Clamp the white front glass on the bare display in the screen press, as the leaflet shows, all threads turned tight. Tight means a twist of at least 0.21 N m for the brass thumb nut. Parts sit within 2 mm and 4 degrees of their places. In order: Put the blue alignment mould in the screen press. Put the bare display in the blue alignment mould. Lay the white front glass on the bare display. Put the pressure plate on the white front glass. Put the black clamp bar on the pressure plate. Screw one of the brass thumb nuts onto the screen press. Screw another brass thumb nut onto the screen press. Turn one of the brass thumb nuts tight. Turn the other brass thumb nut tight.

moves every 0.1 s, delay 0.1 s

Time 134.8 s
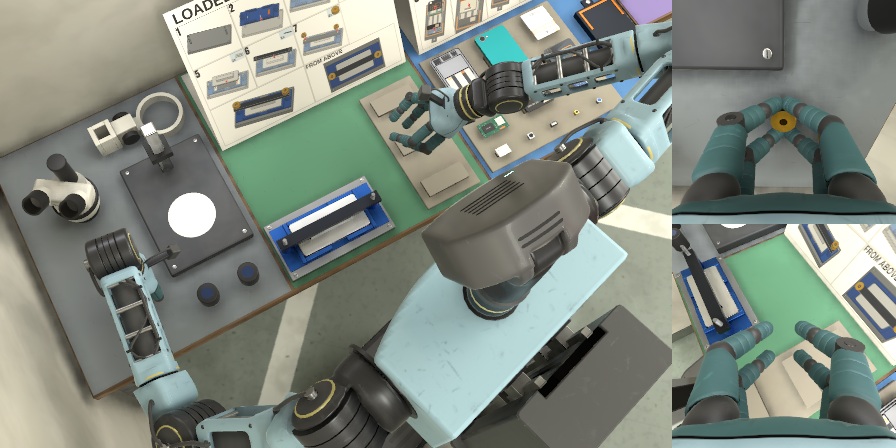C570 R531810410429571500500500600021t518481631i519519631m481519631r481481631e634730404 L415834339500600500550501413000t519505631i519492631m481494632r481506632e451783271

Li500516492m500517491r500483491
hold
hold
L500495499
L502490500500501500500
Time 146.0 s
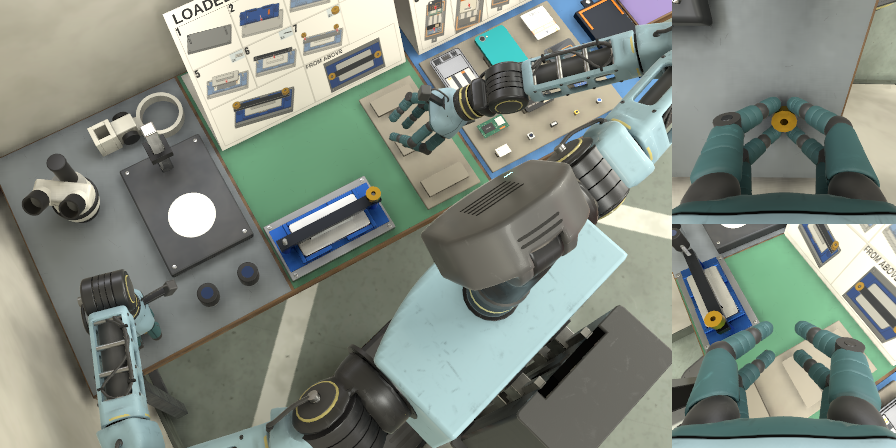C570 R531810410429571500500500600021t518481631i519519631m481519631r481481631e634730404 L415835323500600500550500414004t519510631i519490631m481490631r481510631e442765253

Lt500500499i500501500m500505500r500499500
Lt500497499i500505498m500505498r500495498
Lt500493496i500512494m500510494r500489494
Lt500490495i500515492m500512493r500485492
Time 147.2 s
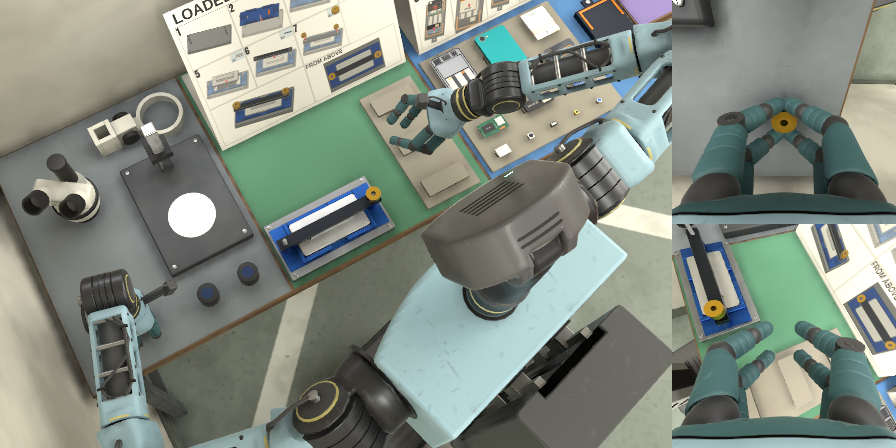C570 R530810408433574500476479595021t518481631i519519631m481519631r481481631e634731405 L415833323500600500551500414000t519506630i519494630m481494630r481506630e442764253

R494498486543447489500 L525469513500481500500
R494498486542445489500 L540466521500469500500
R494499486540444489500 L553468529500459500500t500493497i500511495m500511495r500489495
R494499487539443489500 L560472533500453500500t500492497i500513494m500512494r500487494
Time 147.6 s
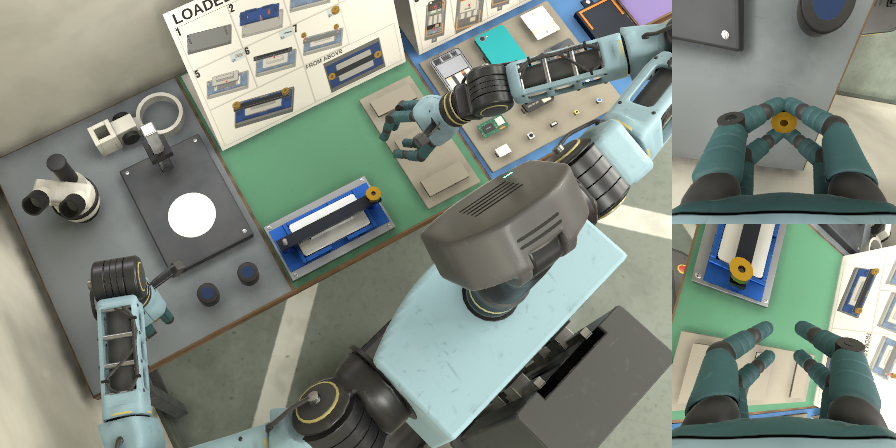C570 R528809405441581500433451556021t518481631i519519631m481519631r481481631e632736407 L423824328500600500568500426000t519506630i519494630m481494630r481506630e442764253

R493500486537442489500e487536509 L564478534500450500500t500491496i500514493m500514493r500486493
R493500486535440489500e483537509 L565482535500449499500
R493500486533439488500e479534511 L566486535500448499500r500486493
R493500486532438488500e476534510 L567489536500447499500e509522546
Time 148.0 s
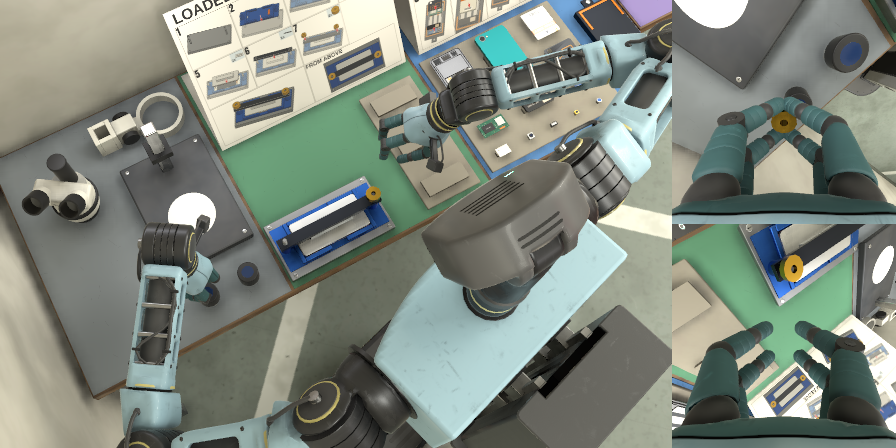C570 R526810400453588499415454475021t518481631i519519631m481519631r481481631e627749410 L445817340500600500597500477000t519505630i519494630m481494630r481506630e442770265

R493501486530437489500 L567491537501447500500e508515550
R493501485528436489500 L567493536501447500500e507507552
R493501485526436489500 L564496534501450500500e510507551
R493501485524435489500 L558499530500454500500
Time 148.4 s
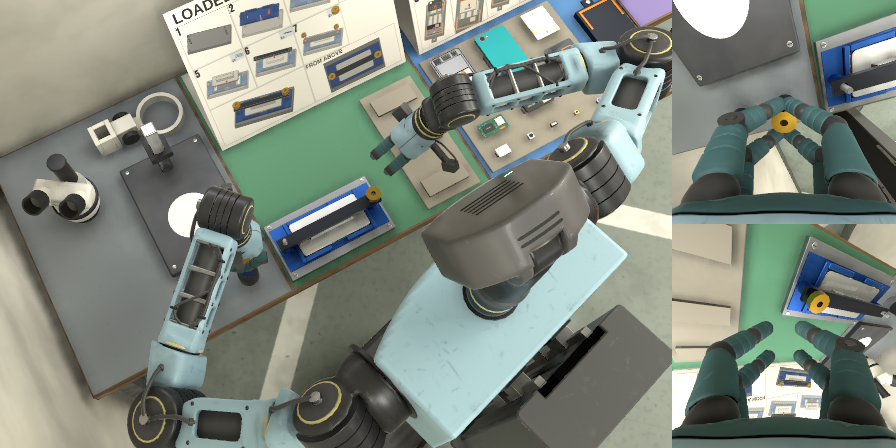C570 R524810396462593499443476421021t518481631i519519631m481519631r481481631e621756412 L463815351500600500596500527000t519505630i519494630m481494630r481506630e444774276

R493501485522434489500 L545503524500464499500
R493501485520433489500 L532505516500474499500
R493501485518433489500 L518505509501485499500
R493502486516433489500 L509503503
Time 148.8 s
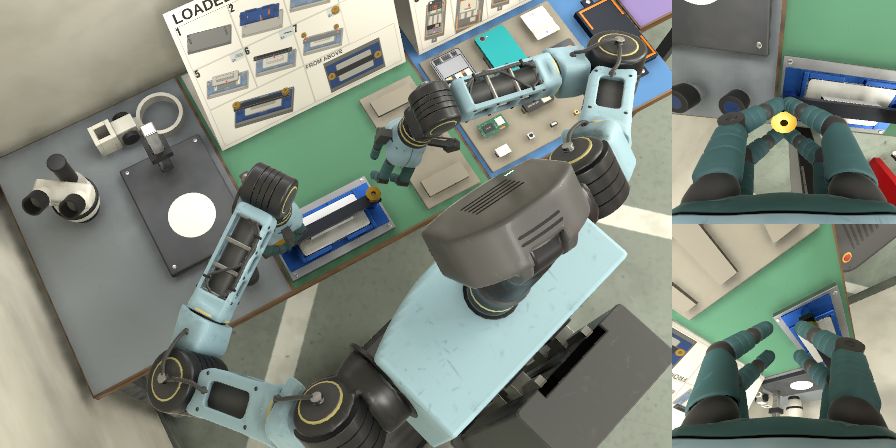C570 R522811392473596499509502400021t518481631i519519631m481519631r481481631e611763415 L477815359500600499579500561000t519505630i519494630m481494630r481506630e449778290

R493502485514432489500
R493503486512432489500
R492503486510431489500
R493504486508431489500
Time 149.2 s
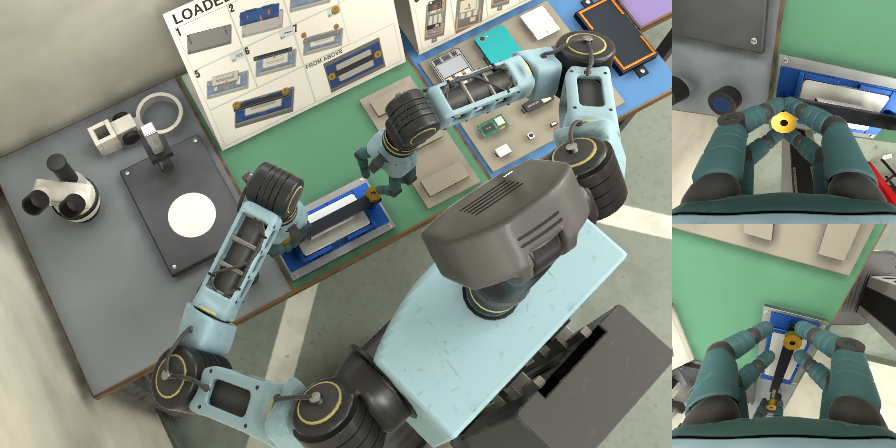C570 R521812388486599499574510434021t518481631i519519631m481519631r481481631e600766417 L478816360500600500577499564000t519505630i519494630m481494630r481506630e450779291

R493505486505432489500
R494506486503436490500
R496505490502454493500
R498503494501473496500
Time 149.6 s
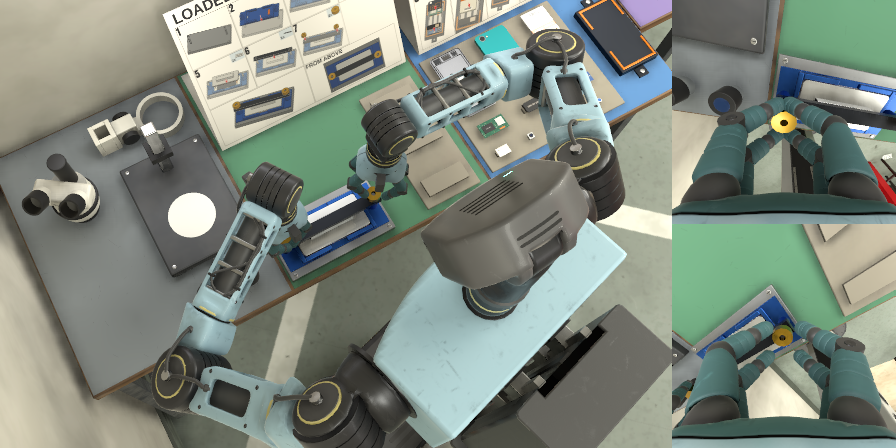C570 R519814384498600500600502500021t518481631i519519631m481519631r481481631e589767418 L478816360501600500577499564000t519505630i519494630m481494630r481506630e450779291

hold
hold
hold
hold
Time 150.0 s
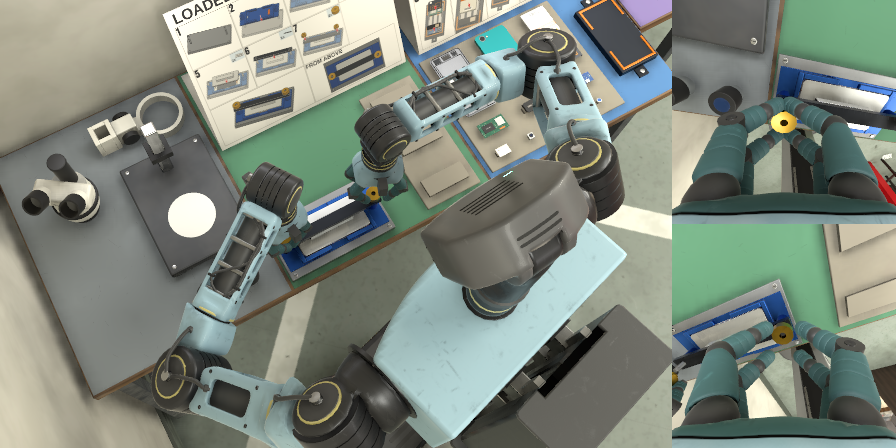C570 R518814383500600500599500516021t518481631i519519631m481519631r481481631e585767418 L478816360501600500577499564000t519505630i519494630m481494630r481506630e450779291

R500499499
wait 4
R500505499t500502499i500497499m500497499r500502499 L500501499
R499509498t500506498i500492498m500492498r500507498 L500503500
R499513498t500502499i500497499m500497499r500502499 L500505500
R500513498t500505499i500493498m500493498r500507498 L500506500
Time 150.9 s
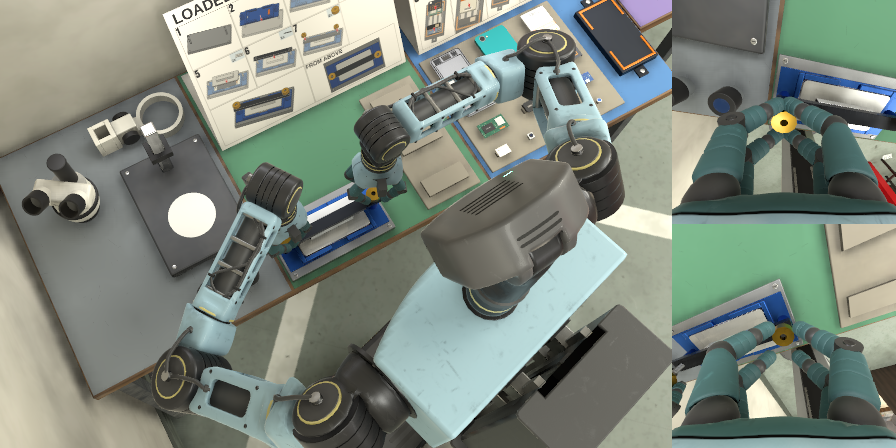C570 R518816383500600500599500516014t518485630i519515630m481515630r481484630e585767418 L478817360501600500577499564000t519505630i519494630m481494630r481506630e450779291

R500513499t500498501i500502501m500502501r500497501 L500506499
R501512499t500501500i500497500m500497500r500503500 L501506499
R501509499t500502501i500499502m500499502r500500502 L501507499
Ri500497501m500497501r500502501 L501507499
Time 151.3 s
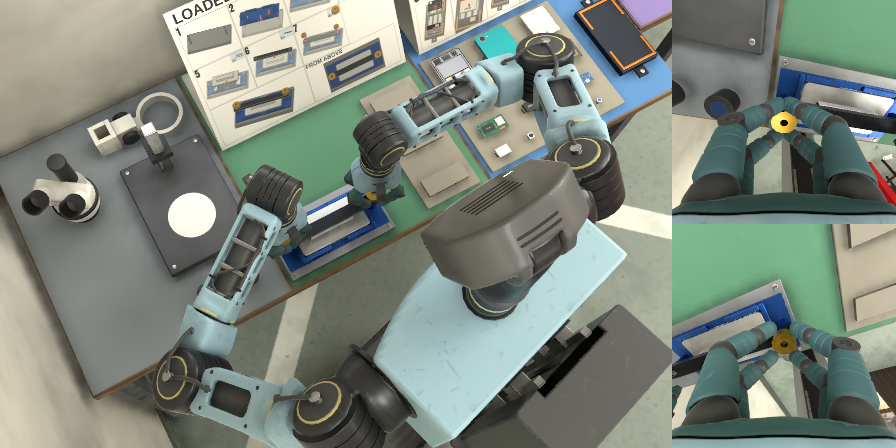C570 R518820383500600500599500516011t518486630i519513630m481513630r481486630e586769417 L478819360501600500577499564000t519505630i519494630m481494630r481506630e450780290

Rt500503501i500497501m500497501r500502501 L500506499
Rt500504500i500495500m500495500r500504500 L500503499
Rt500505500i500495500m500495500r500504500
Rt500505500i500495500m500495500r500504500
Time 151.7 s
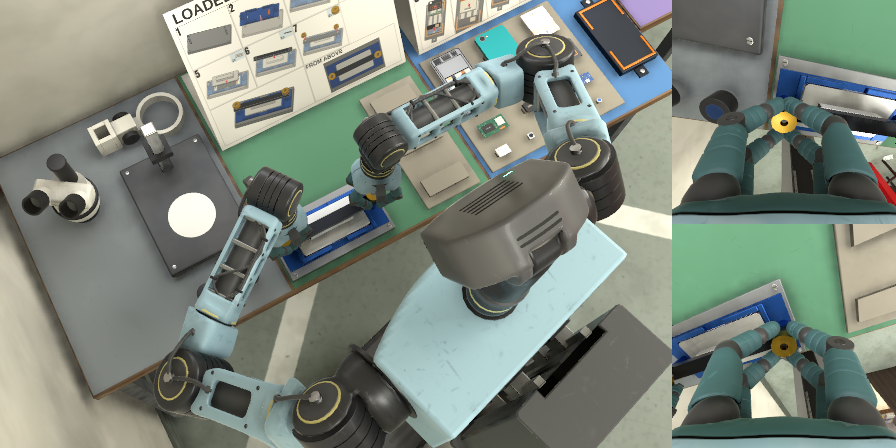C570 R518821383500600500599500516004t518489631i519510631m481509631r481489631e586769417 L478821360501600500577499564000t519505630i519494630m481494630r481506630e451780290

Rt500505500i500495500m500496500r500504500 Lt499493496i500512494m500512494r500488494
Rt500505500r500504501 Lt499494498i500509496m500509496r500490496
R500499499500514501500r500504500 L500499499500513501500t499493497i500511495m500511495r500489495
R500499499500537501500t500505498i500493497m500494498r500505498 L501499499500537501500t500494498i500509496m500509496r500490496
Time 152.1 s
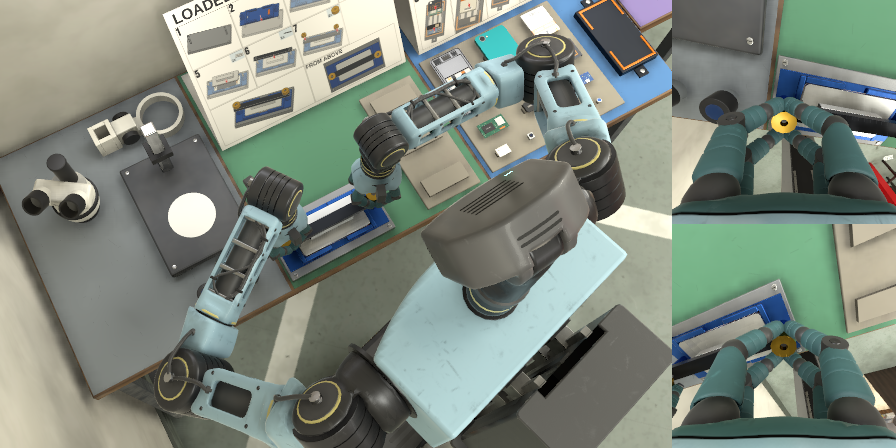C570 R518821383500600500599500515000t519493632i519507632m481506632r481492632e586769417 L478821360501600500577499564000t519506630i519494630m481494630r481506630e451780290

R500500499500560501500t500508496i500487494m500488495r500510495 L501499499500560501500r500490495e490484504
R500500499500574500500t500511494i500484492m500484492r500513493 L500499499499574500500i500510495
R500500499500580500500t500512494i500481491m500482491r500516492 L500499499499580500500t499493497i500512495m500511495r500488494
R500499498500582500500 L500499499499582500500t499492496i500514493m500513494r500486493
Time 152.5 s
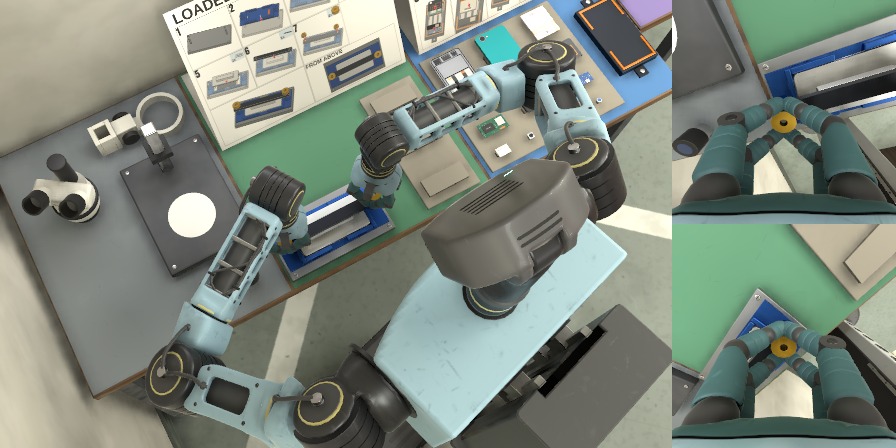C570 R518821383500600500590500456000t519497630i519503630m481504631r481496630e587771416 L478821360499600500600501509000t519505630i519493630m481494630r481506631e448777291

R500499499500583500500i500485492 L500499499500583500500t499491495i500515492m500515492r500485492
R500499499500583500500i500486492r500512494 L500499499500583499500e490481503
R500499499500583500500t499509496m500486492r500511494 L501499499500583499500m500512494
R500499499500583500500 L501499499500583499500t500493497
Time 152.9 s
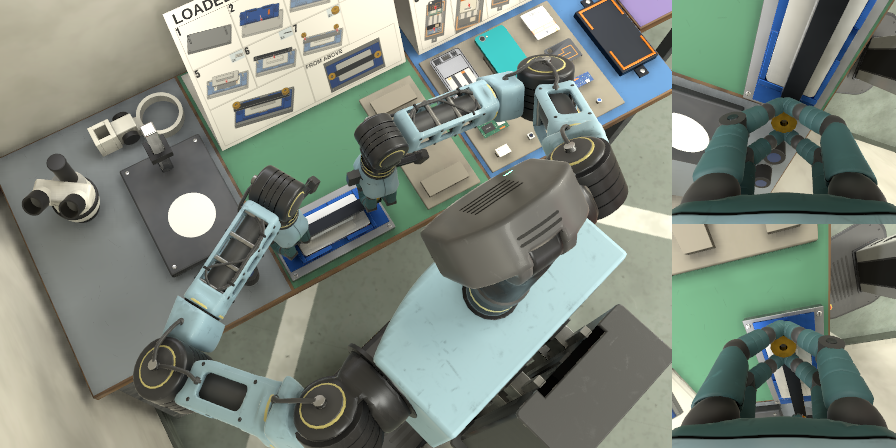C570 R518821383500600500512500401000t520497630i519503631m481503631r481497630e587778412 L478821360499600500561500421000t519503629i519496629m481497629r481503629e444770292

R500499499500583500500t499508496i500487493m500487493e501508494 L501499499500583500500i500512494
R501499499500583501500r500510495e501503497 L500498499500583500500
R501499499500583501500t499510495i500484492m500485492r500512493e500499500 L501498499499583500500
R501499499500583500500e500499501 L500499498499583500500
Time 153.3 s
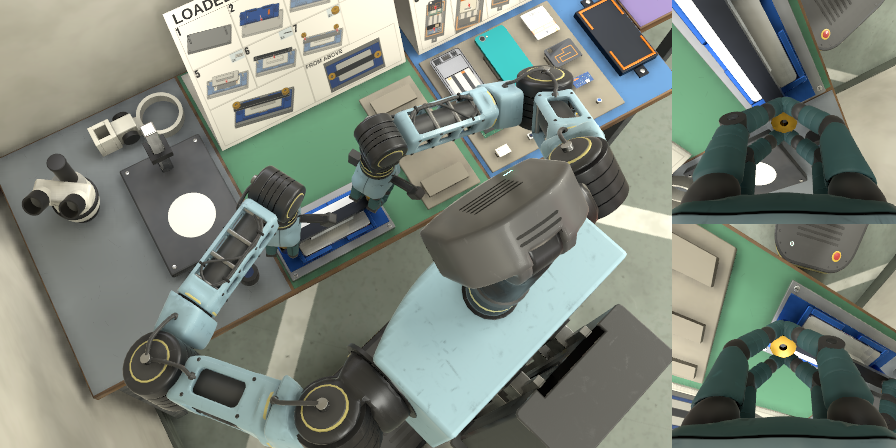C570 R518821383500600500430500429000t520496630i519503631m481503631r481497630e588780410 L478821360500600500476500403000t520502629i519496629m481497629r481503629e442765292

R501499499500583500500e500501499 L501499498499583500500t499494497i500513493
R501499499500583500500e499499501 L500499498500583500500
R501499499500583500500e500501499 L501498498500583500500
R501499498500583500500e500499501 L500498498500583500500
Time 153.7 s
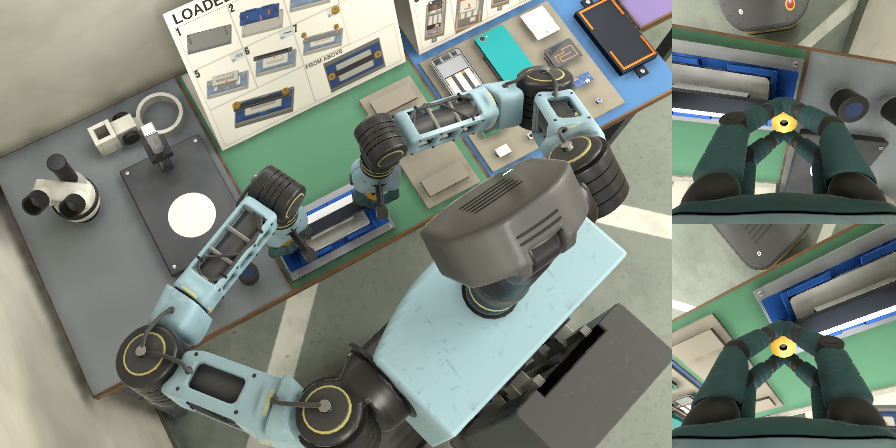C570 R518821383500600500401500511000t520496630i519503631m481503631r481497629e588780410 L478821360500600500409500458000t520502629i519496630m481497629r481503629e441760293

R501499498500583500500e500500500 L500499498499582500500
R501499498500583501500m500484491e500501499 L500498498499582500500
R501499498500583501500e500499501 L500498498499583500500
R501498498500583500500e500501499 L500498498500583500500
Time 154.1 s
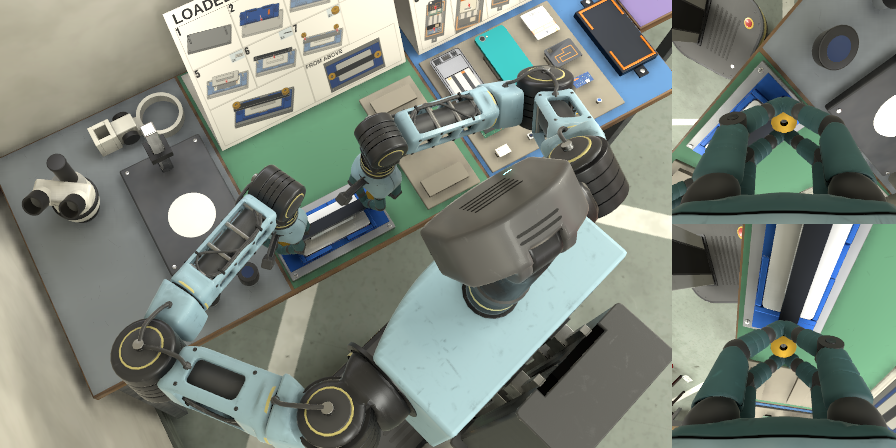C570 R518821383500600500446500584000t520497630i519503631m481503631r481497629e588780410 L478821360500600500410500544000t520502629i519496630m481497629r481503629e440757294

R500498498500583500500e499499501 L500498499500583500500
R500499498500583500500 L500498499500583500500
R500499498500571500500t499508496i500487492m500486492r500510494 L500499499500571500500t499496498i500511495m500509495r500489495
R500499498500549500500t499499498i500497496m500497496r500501498e499507495 L500499499500549500500t499504500i500502498m500500498r500499498
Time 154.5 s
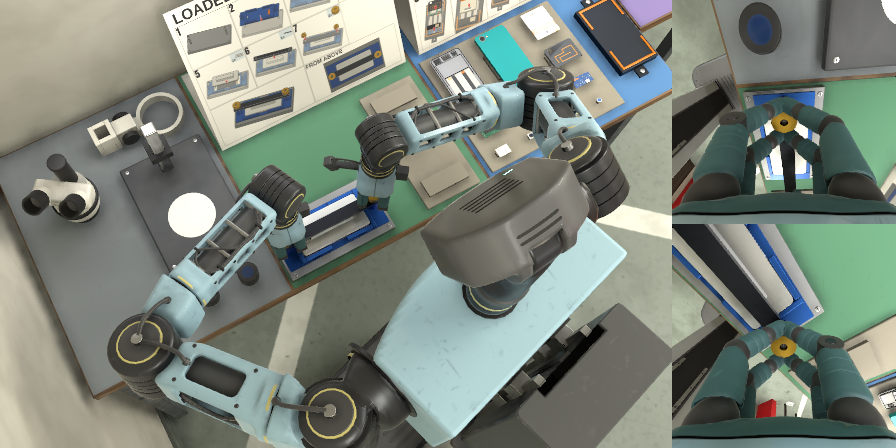C570 R518821383500600500521500598000t520497630i519503631m481503631r481497629e588780410 L478821360500600500468500595000t520502629i519496630m481497629r481503629e440754295

R500498498500526500500t499490500i500510499m500509499r500490501 L500498499500526500500t499512502i500491501m500489501r500510501
R500498498t499486501i500514500m500514500r500486502 Lt499515502i500487501m500486502r500513501
Rt499486501i500516501m500515501r500485502 Lt499514502i500486501m500485502r500514502
R500499499500501500500t500493501i500513501 L500500498500501500500t500507501i500490501m500489502
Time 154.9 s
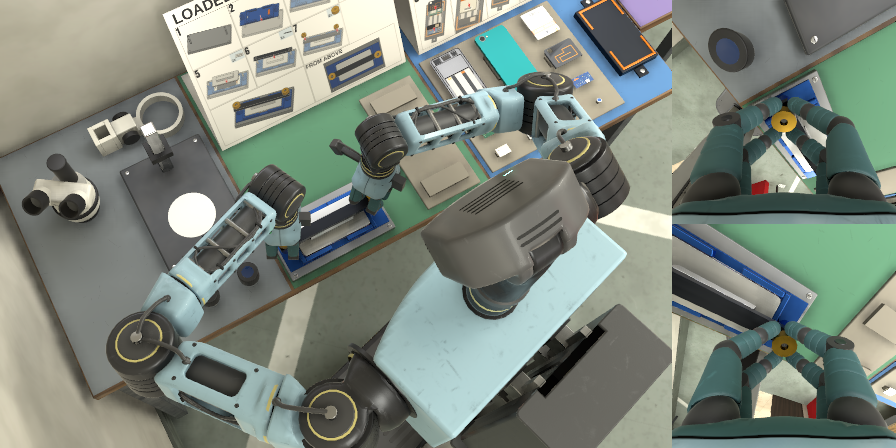C570 R518821382500600500551500586013t519484631i519514630m481514630r481486631e588782409 L478820360500600500500500600014t519516631i519486631m481486631r481514630e439753296

Ri500506501m500504501r500496501 Lt500502501i500497501m500496501r500504501
Rt500501500i500500501m500500501r500500501 Lt500499500r500501500
R501500499500496500500t500501500i500498500m500499500r500501500 L501500499500496500500m500502500r500499500
R501500499500477500500 L501500499500477500500i500501500
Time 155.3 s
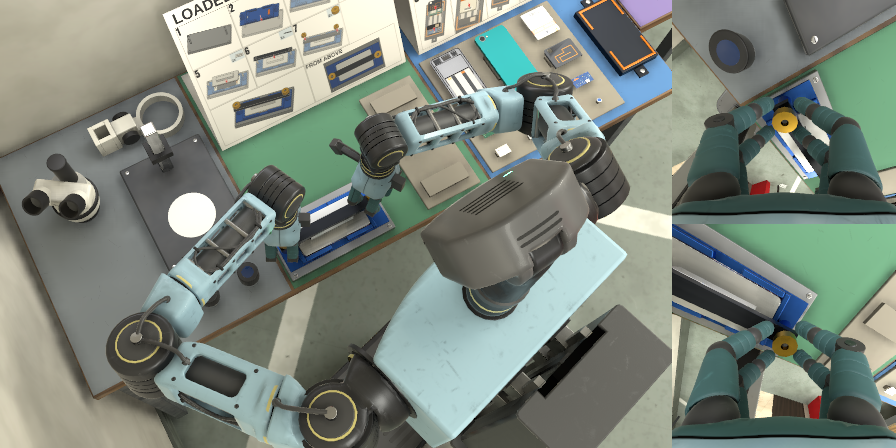C570 R518821383500600500552500586020t519482631i519519631m481518631r481482631e588782409 L478821360500600500500500600019t519518632i519482631m481482632r481518631e439753295

R501500499500455500500 L501500499500455500500
R500500499500437500500i500499500 L501500500501438500500
R500500499500428500500 L500501500501429501500e502509499
R500500500500425500500 L501501499500427500500
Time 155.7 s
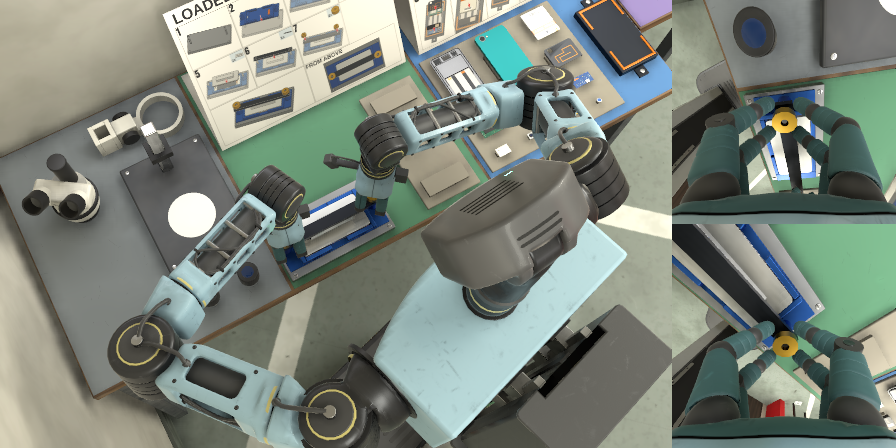C570 R518821382500600500498500600018t519483631i519517631m481517631r481483631e587779411 L478821360500600500447500585018t519517631i519483631m481483631r481517631e440755295

R501500500500425500500 L500501499500425500500
R501500500500424500500 L501501499500425500500
R501500499500424500500e498483510 L500500499500425501500e502509498
R501500499500424500500 L501500499500425501500
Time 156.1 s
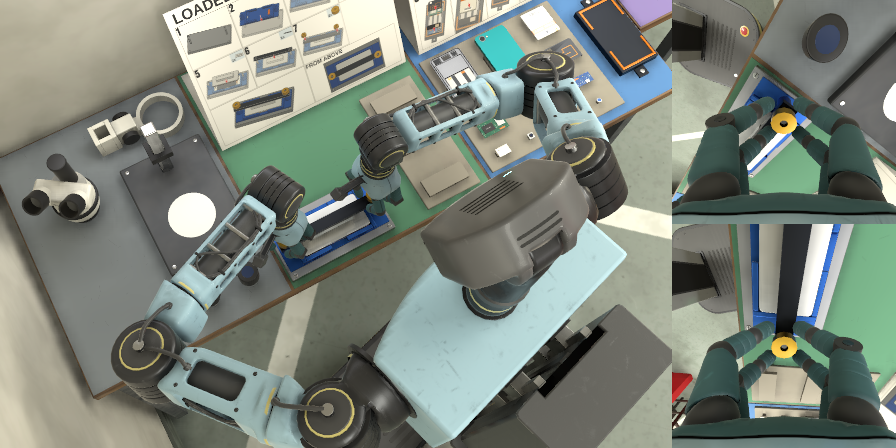C570 R518821383500600500433500574018t519483631i519517631m481517631r481483631e587775414 L478821360500600500405500530018t519517631i519483631m481483631r481517631e440758294

R500500499500424500500 L500499499501425501500
R500500499500424500500 L501500499501425500500
R500499500500424500500 L500499499501425500500
R501499499500424500500 L501500499500425500500e503511498
